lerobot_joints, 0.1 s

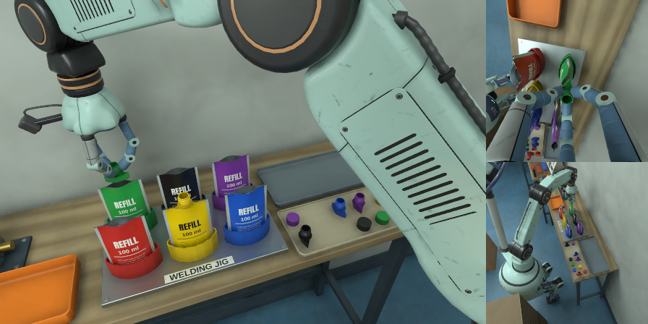R joints -19 29 65 -4 76 61, 543 188 179, 0 0 -100, 75 -66 0, 14, tips 0 -15 146, 13 7 146, -13 8 146. Torso joints 166. Camera 33 278 523, 63 -48 -61, -63 -77 -4
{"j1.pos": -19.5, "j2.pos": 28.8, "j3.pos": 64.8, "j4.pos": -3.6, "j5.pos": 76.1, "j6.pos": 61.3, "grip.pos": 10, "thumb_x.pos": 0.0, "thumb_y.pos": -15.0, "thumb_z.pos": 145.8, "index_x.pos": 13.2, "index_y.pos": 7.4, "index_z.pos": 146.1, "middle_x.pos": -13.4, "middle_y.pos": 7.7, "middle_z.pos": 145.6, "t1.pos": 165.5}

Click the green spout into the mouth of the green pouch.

{"j1.pos": -19.5, "j2.pos": 28.7, "j3.pos": 65.4, "j4.pos": -3.6, "j5.pos": 75.6, "j6.pos": 59.4, "grip.pos": 0, "thumb_x.pos": 0.0, "thumb_y.pos": 5.6, "thumb_z.pos": 134.4, "index_x.pos": -13.1, "index_y.pos": -8.9, "index_z.pos": 127.0, "middle_x.pos": 11.7, "middle_y.pos": -7.3, "middle_z.pos": 127.5, "t1.pos": 165.5}
